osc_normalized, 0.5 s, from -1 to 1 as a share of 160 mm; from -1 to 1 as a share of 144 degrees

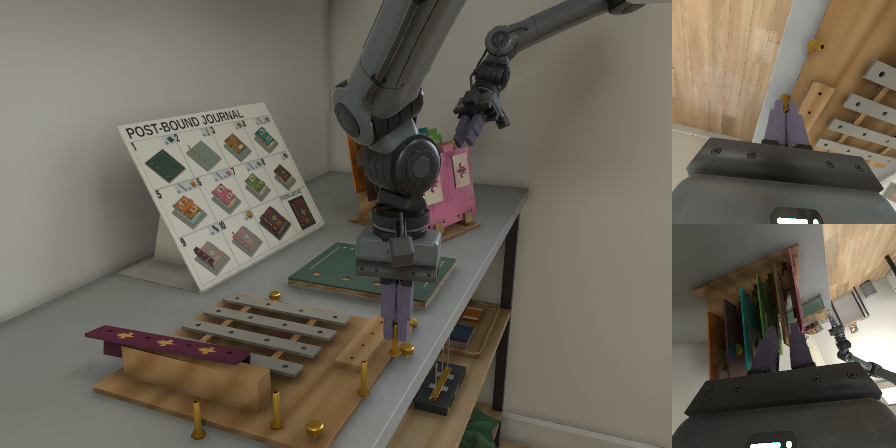R 382 -376 998, 12 77 -63, -93 32 21, 19. L 298 346 877, 0 0 -100, 99 15 0, 6. Base. Camera 87 997 1220, 39 -87 -29, -91 -41 -1

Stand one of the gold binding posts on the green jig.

[0.000, 0.002, -0.001, 0.000, 0.000, 0.000, 0.59, 0.157, -0.759, 0.130, 0.000, 0.001, -0.070, 0.99, 0.000, 0.000, 0.000]
